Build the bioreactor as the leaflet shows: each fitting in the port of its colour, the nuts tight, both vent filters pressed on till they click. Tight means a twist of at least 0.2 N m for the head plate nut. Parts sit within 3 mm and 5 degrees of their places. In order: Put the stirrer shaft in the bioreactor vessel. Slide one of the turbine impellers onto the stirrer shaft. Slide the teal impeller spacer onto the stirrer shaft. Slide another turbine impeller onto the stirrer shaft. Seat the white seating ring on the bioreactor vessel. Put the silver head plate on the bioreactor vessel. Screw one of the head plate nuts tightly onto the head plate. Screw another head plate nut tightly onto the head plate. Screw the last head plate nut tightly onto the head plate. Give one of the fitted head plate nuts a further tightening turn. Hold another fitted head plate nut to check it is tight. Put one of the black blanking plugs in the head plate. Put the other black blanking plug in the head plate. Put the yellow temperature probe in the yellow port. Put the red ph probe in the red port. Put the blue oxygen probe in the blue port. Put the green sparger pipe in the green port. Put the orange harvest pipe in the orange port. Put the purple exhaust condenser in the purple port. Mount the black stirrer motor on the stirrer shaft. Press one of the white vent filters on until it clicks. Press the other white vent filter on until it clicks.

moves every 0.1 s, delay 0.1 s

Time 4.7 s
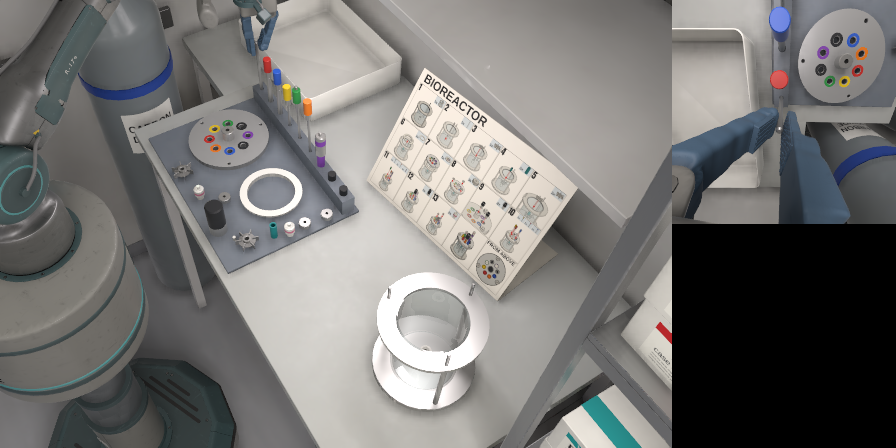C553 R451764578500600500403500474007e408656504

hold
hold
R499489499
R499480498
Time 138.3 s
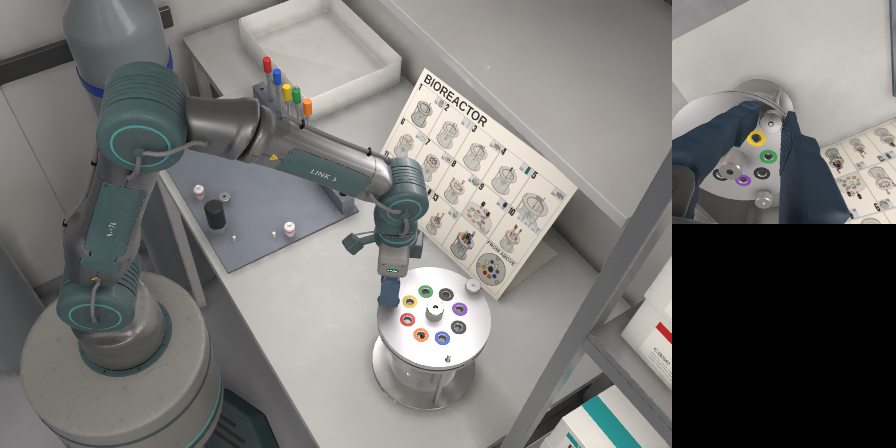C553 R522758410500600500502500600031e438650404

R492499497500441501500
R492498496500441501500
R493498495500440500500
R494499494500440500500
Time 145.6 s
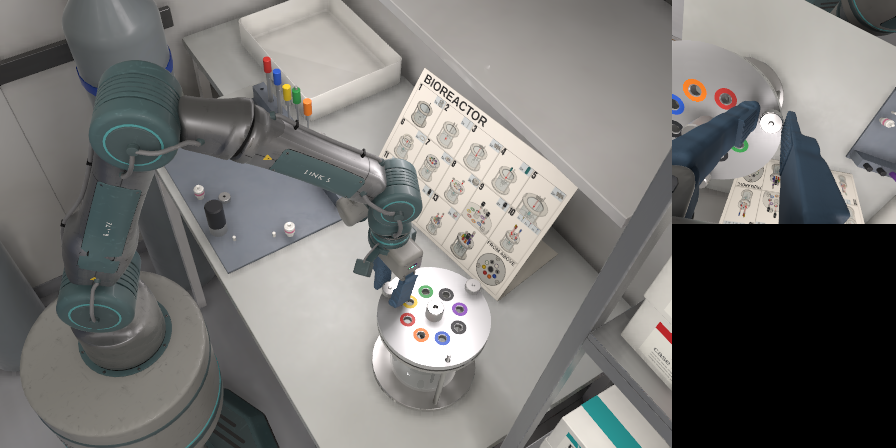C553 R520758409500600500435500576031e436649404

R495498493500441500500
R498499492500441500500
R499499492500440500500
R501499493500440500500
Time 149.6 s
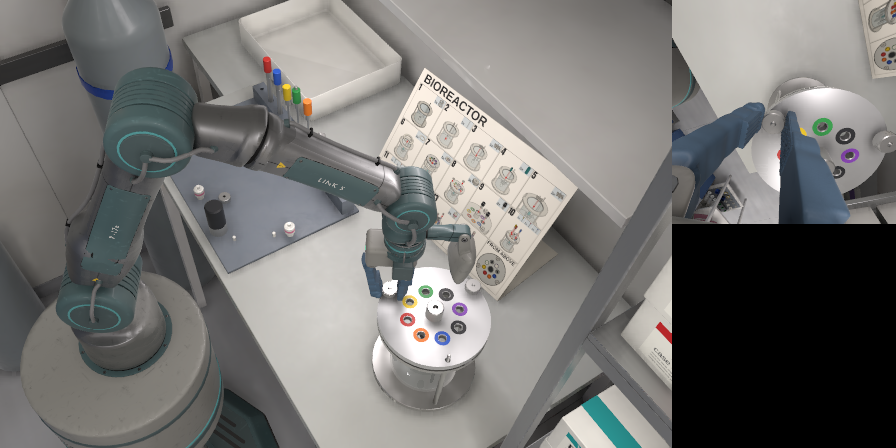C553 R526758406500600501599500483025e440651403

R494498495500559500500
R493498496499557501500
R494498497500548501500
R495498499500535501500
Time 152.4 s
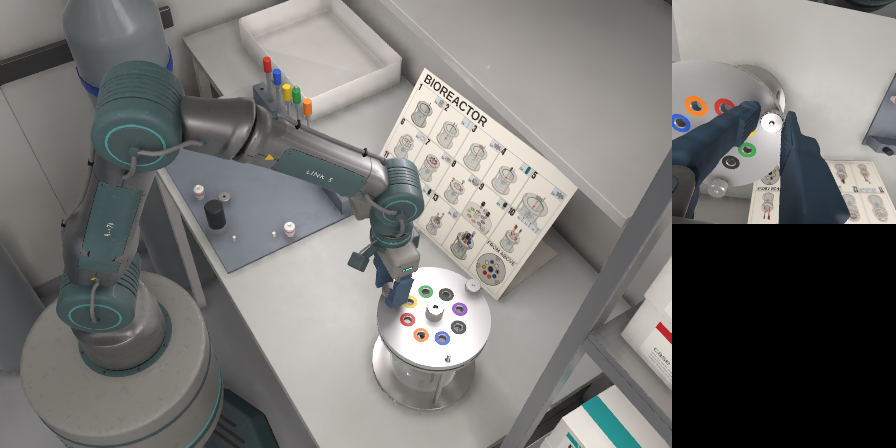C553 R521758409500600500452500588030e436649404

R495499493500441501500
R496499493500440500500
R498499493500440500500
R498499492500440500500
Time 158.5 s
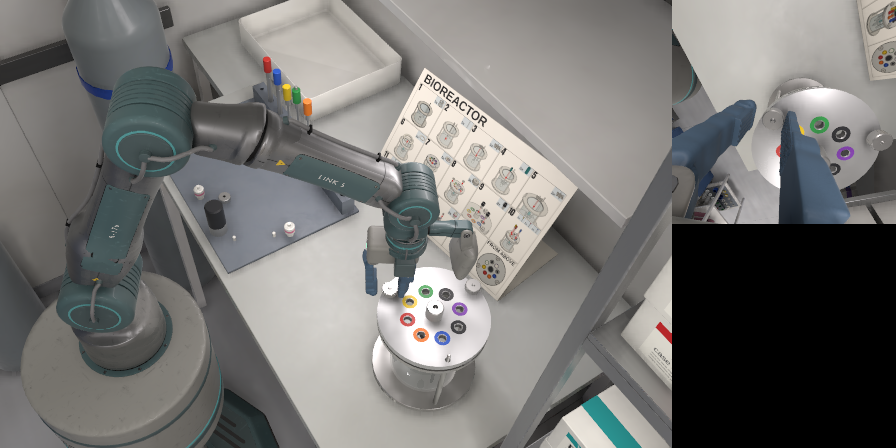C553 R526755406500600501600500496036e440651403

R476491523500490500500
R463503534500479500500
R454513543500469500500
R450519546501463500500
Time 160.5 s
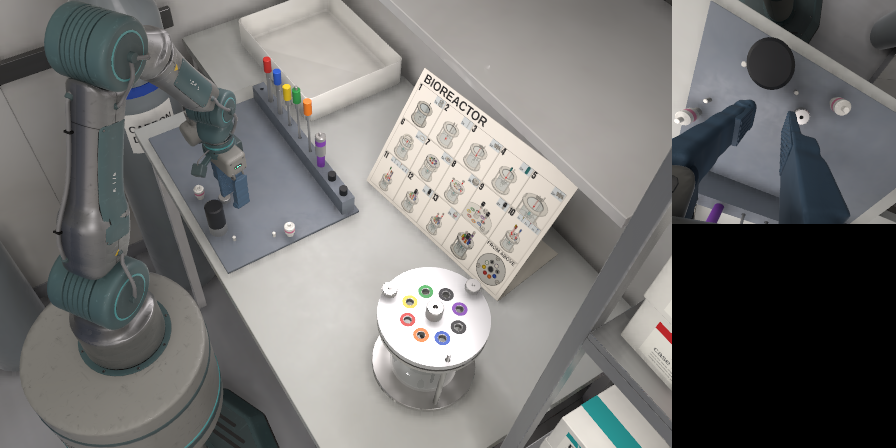C553 R438793493501600498430502572036e416651440

R485507515502496502500
R494502507502499501500
hold
hold
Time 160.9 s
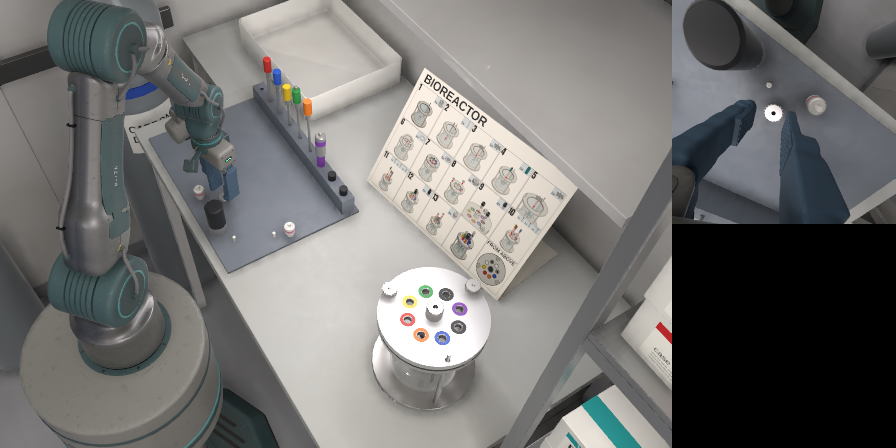C553 R433796499501600499425501567036e414654447

hold
hold
hold
R501499499
R502499498
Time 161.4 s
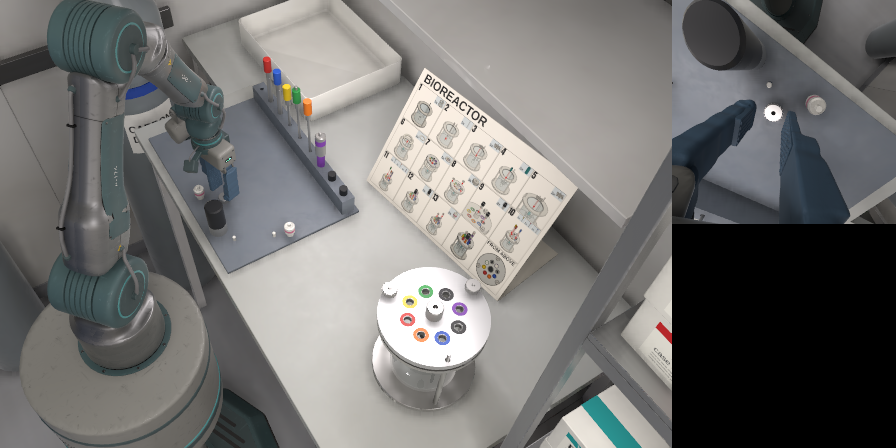C553 R433796499500600500425500567036e414654447

hold
hold
hold
R499508500
R499517500
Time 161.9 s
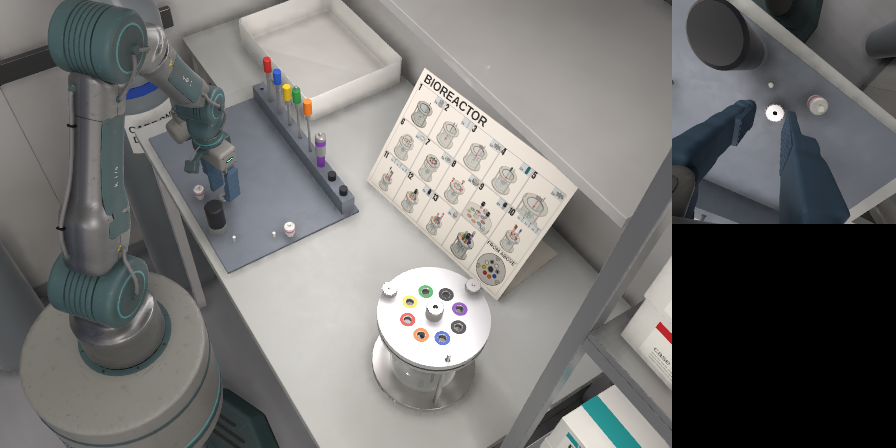C553 R433796499500600500425500567036e414654447

R499521499
R500517499
R499509498
R500503499
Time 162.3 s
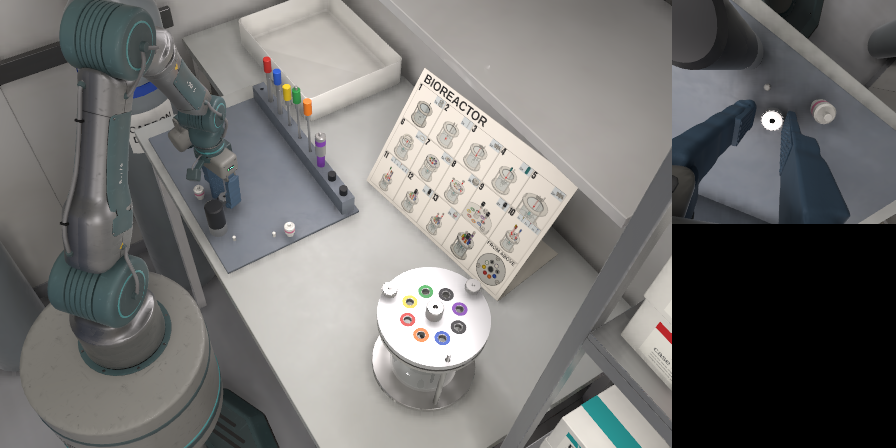C553 R433803499500600499425501567036e416657452

hold
hold
R500499499500500500479
hold
hold
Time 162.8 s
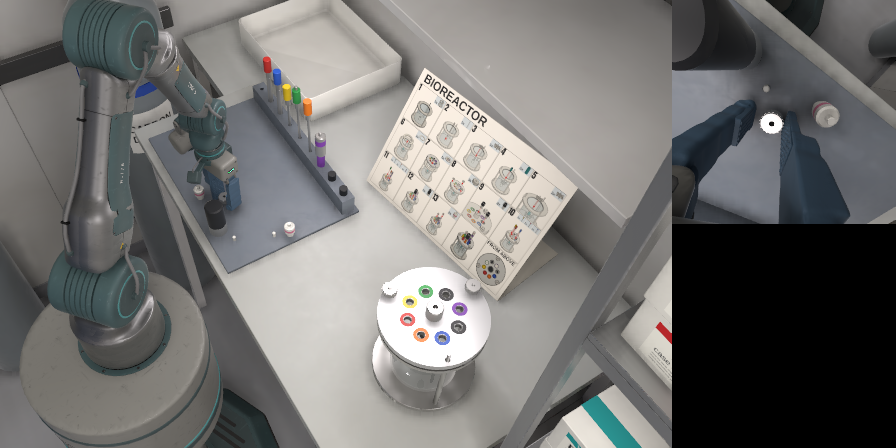C553 R433804499500600500425501567036e416658453

hold
hold
hold
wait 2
R502489497
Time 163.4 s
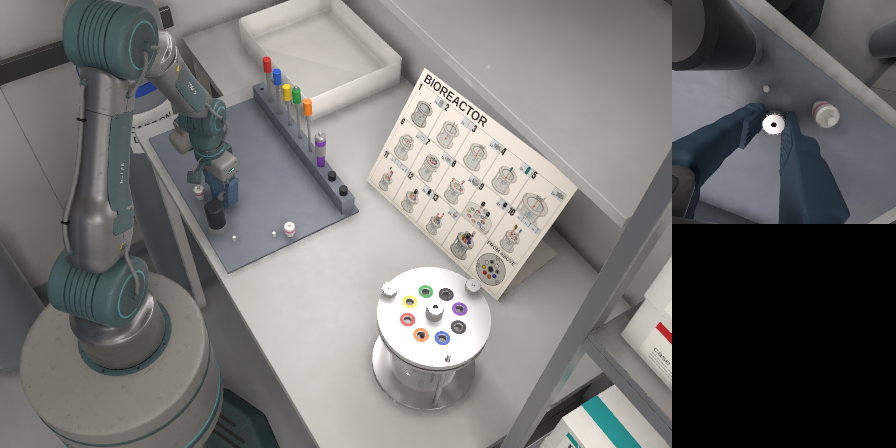C553 R433804499500600500425501567024e416658453

R506479492500499500500
R517470480500495500500
R529467469500491500500
R539467459500485500500
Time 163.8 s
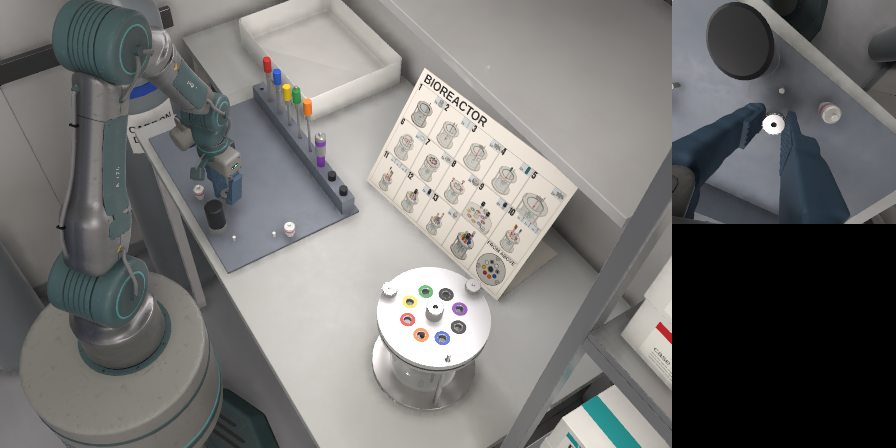C553 R437796494500600500422500563024e416654446

R544468454499481500500
R545470452499479500500
R546471452499478499500
R546473451498478499500
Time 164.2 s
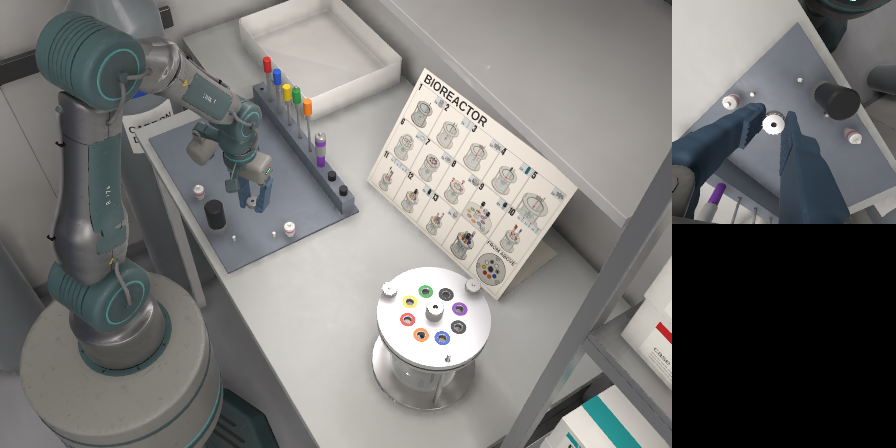C553 R454784476499600501409499541024e417647428

R546474450498477499500
R546474450498477499500
R546473450499478499500
R545473451499478499500
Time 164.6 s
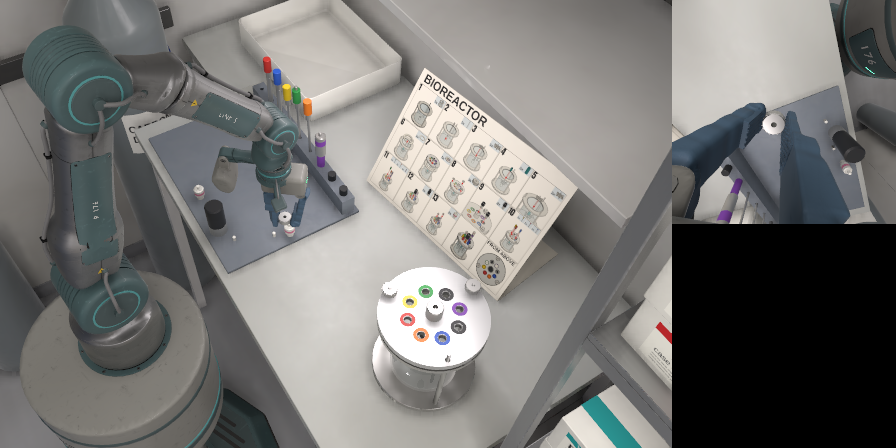C553 R473773456500600501401499510024e417645416

R545473451498478499500
R544472451498478499500
R544471450498478499500
R543471449499477499500
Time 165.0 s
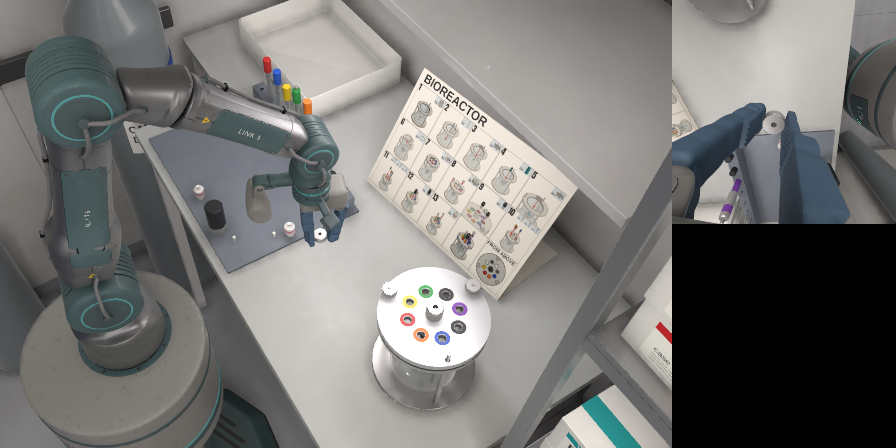C553 R491762437500600501402500480024e417644409

R543472449499477499500
R543474448499478499500
R543478447499478500500
R543483446499478500500
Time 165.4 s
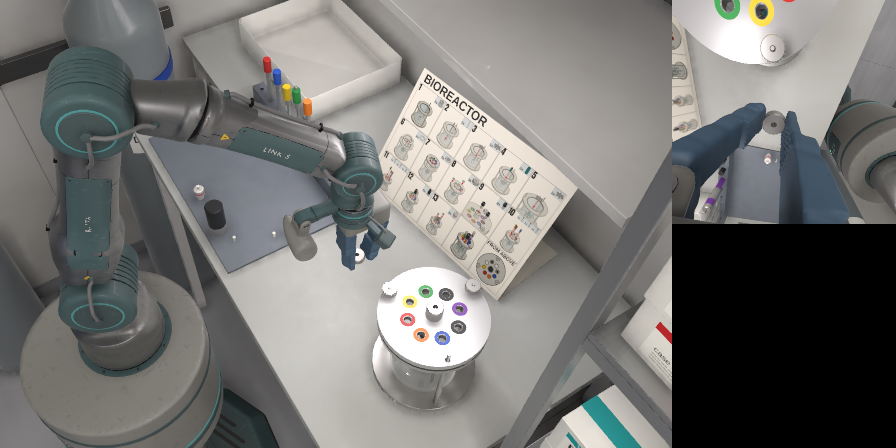C553 R508752416500600501413501450024e422645405

R544488445499478499500
R544493444499478499500
R543496443499478499500
R540500446499482499500
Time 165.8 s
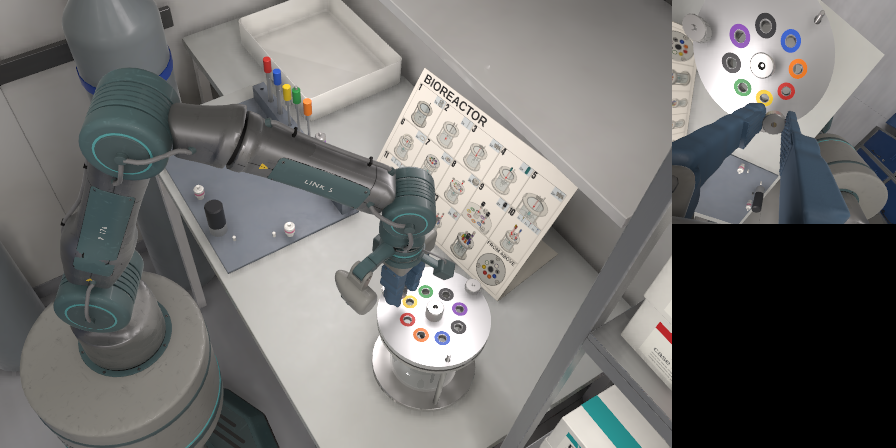C553 R525748394499600501433500426024e435649400

R536502452499487499500
R527502464499492499500
R517501476
R508500488
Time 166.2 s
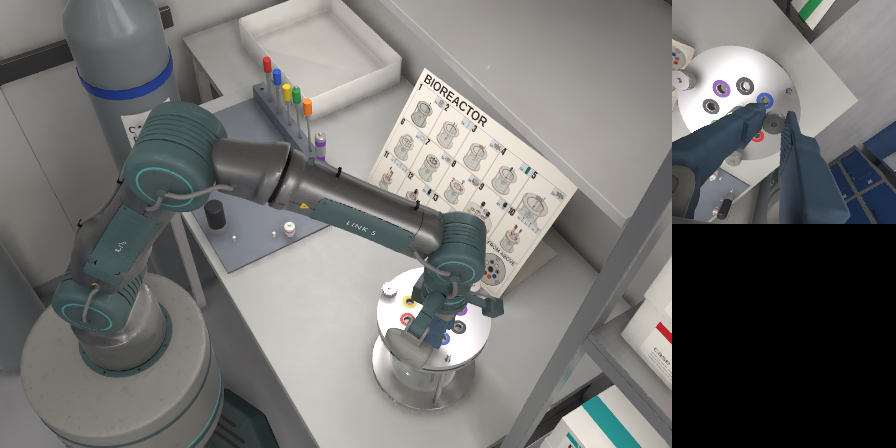C553 R539749376499600501446500416024e448655393

hold
hold
hold
hold
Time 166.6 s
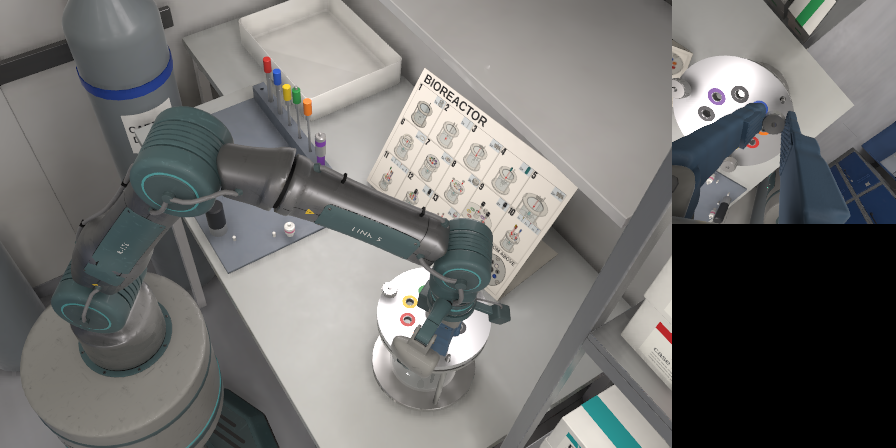C553 R540749375500600500446500416024e450656392

hold
R498499500
hold
hold
R498498500
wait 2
R503502495499500500500
R507507490
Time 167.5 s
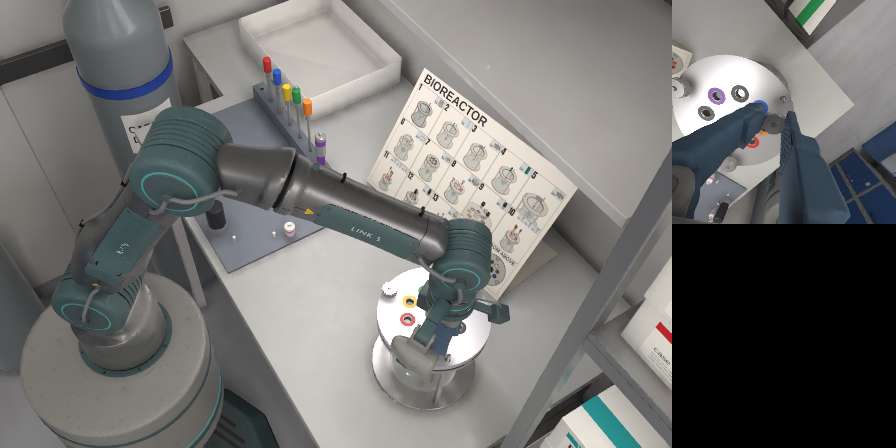C553 R540749375500600500446500416024e450656392

R508511489499500500500
R505512492499500500500
R501509496
R499509499
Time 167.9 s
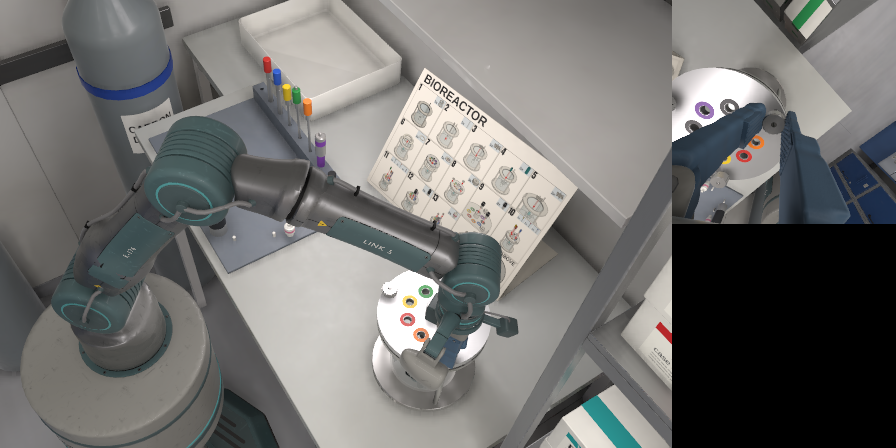C553 R543754371500600499446499416024e454659391

R498508500
R499508500
hold
hold
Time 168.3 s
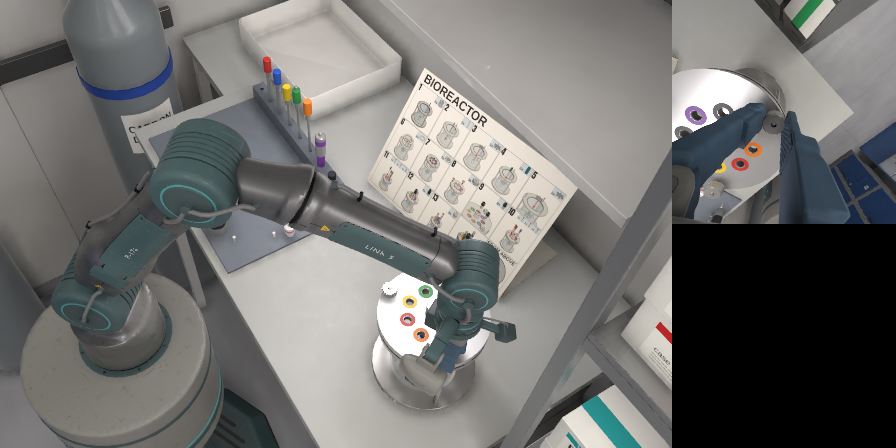C553 R543757371500600498446498416024e455660390

hold
R497500501501512499500
R496500502502526499500
R495500504502542499500
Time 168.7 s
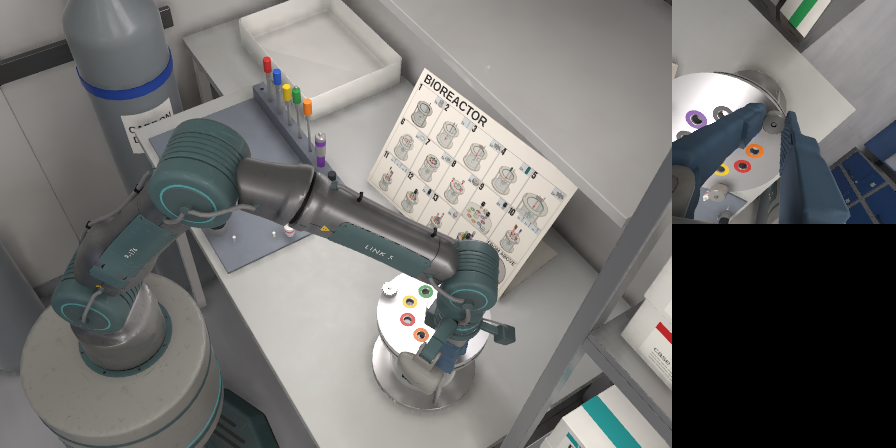C553 R543757371500600499438499422024e455660390

R495500505501551499500
R495500506501557499500
R496500506501558499500
R498499507501558500500
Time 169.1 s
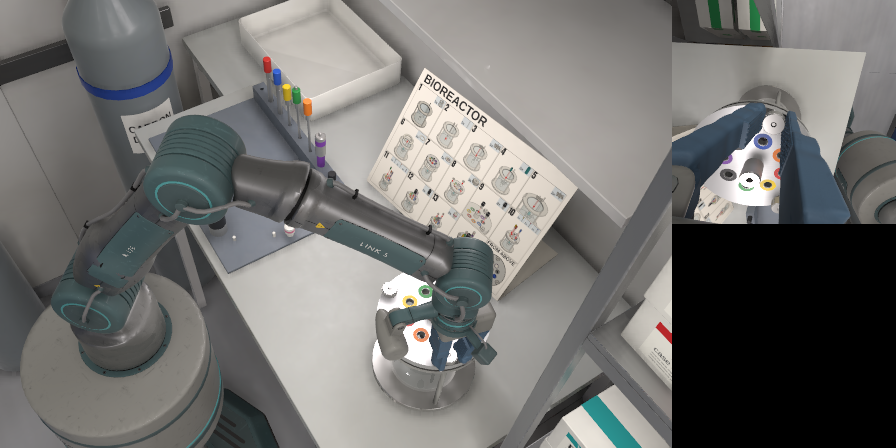C553 R542757373501600499402500482024e454659391

R499499507501558500500
R500499506501558499500
R501499506501558499500
R503499505501558499500
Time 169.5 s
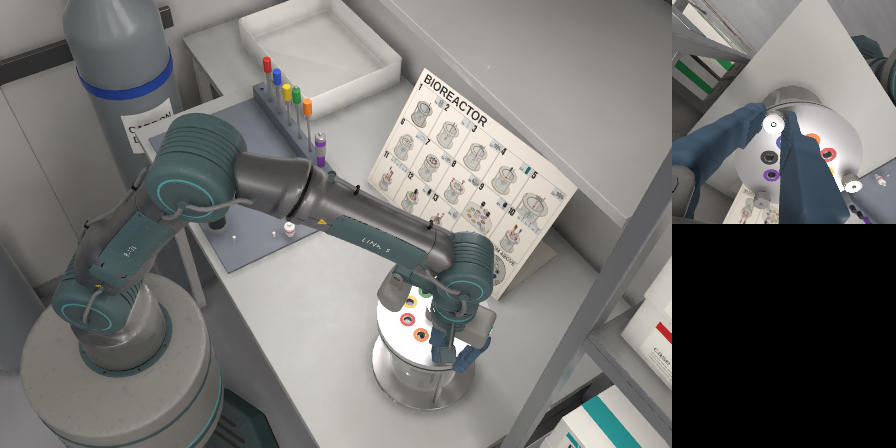C553 R542757375500600499419500558024e454659392

R503499504500558499500
R504499503500558499500
R504499502500557499500
R505499500500558499500
